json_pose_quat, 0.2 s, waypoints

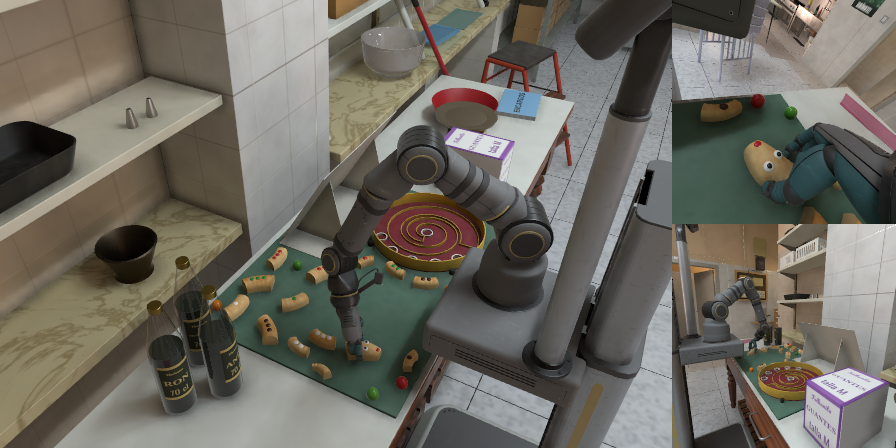R 314 186 31, -11 -23 -97, -44 88 -16, 20, tips 13 17 104, 13 63 105, 5 37 57. Base. Camera -64 965 1045, 39 -69 -61, -87 -49 0
{"arm": {"position": [0.314, 0.186, 0.031], "rotation": [0.080, 0.220, -0.967, 0.100], "gripper": 0.020, "thumb": [0.013, 0.017, 0.104], "index": [0.013, 0.063, 0.105], "middle": [0.005, 0.037, 0.057]}, "base": [0.000, 0.000, 0.000]}

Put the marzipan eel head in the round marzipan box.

{"arm": {"position": [0.314, 0.186, 0.041], "gripper": 0.006, "thumb": [0.014, 0.029, 0.102], "index": [0.015, 0.051, 0.103], "middle": [0.005, 0.037, 0.055]}}
